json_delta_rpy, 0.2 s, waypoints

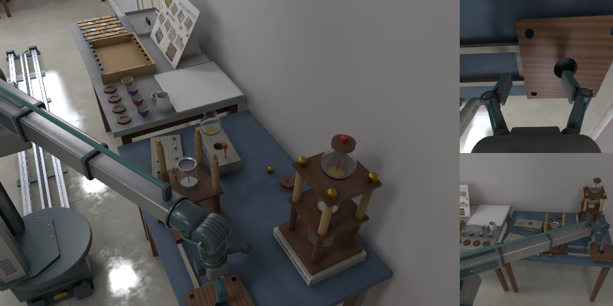R 502 -844 63, 0 1 -100, -6 -100 -1, 80. Camera 297 -1339 1011, 34 66 -67, 89 -46 -1

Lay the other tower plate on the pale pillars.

{"arm": {"position": {"x": -1.1, "y": -4.6, "z": -6.7}, "rotation": {"roll": -0.3, "pitch": -0.2, "yaw": 0.2}}}
